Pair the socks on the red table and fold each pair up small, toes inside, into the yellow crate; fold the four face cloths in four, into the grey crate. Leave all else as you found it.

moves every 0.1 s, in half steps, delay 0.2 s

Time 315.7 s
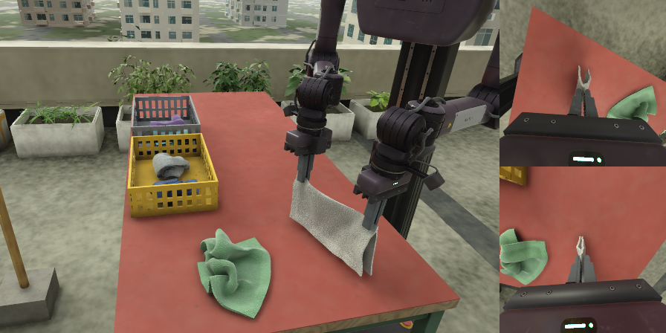C528 R539613454498600494580505560004e562560544 L568612409494600501419496441004e645561462

R453498490499482502500 L489498515499482502500
R468498493499488502500 L493498512498488500500
R483498498500494502500 L497498507500492500500
hold
hold
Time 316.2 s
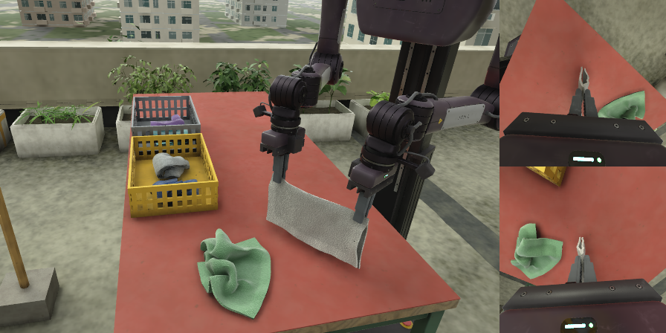C528 R524612451498600492568507573004e563561537 L564612413493600498431494428004e647561460

hold
hold
hold
hold
B499498498
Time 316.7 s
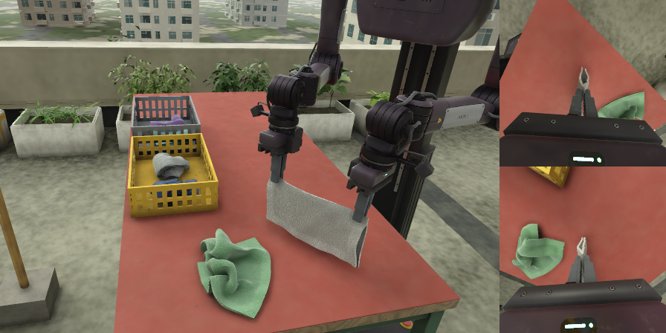C528 R524612451498600493568507573004e563561537 L564611414493600498432494427004e647561460

B497491492
B494480483
B490469473
B486459464
B483452458
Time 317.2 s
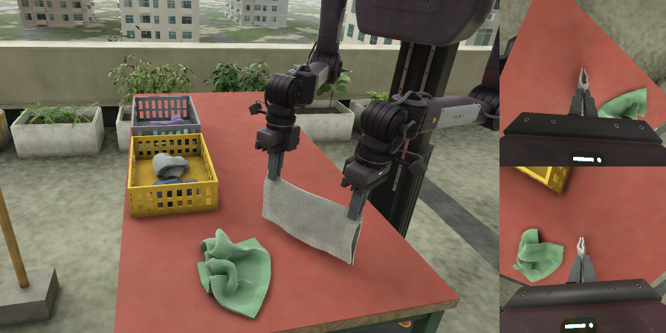C528 R522612454497600493569507572004e561561542 L562612416492600499431494428004e643561463

L499496506498500500500 B481446453
L502498501 B479444451
B479444450
B480447452
L504500499500502500500 B482451456
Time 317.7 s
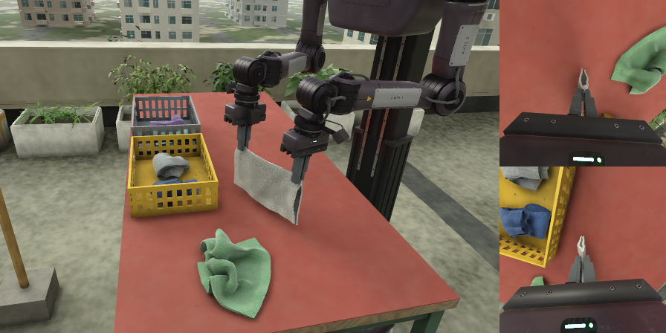C528 R501612499497600493580507560004e555561577 L533611455492600499420494440004e623561485

B485457462
B488465469
B492475477
B496487488
hold
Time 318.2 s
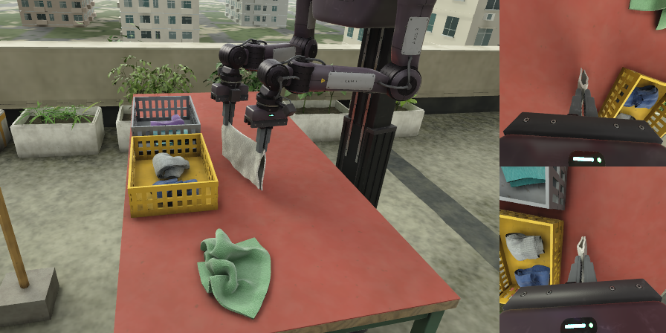C528 R489612543496600493588507546004e555561610 L514611494493600500411494454004e608561508

hold
hold
hold
R500500510498502500500
hold
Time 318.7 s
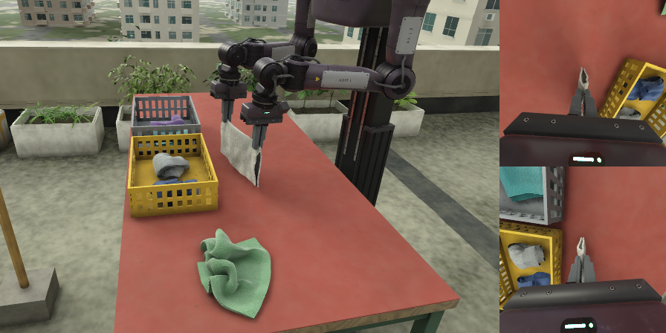C528 R488612547495600494589507544004e555561614 L513612497492600501410494456004e606561512

hold
R501498498
hold
hold
hold
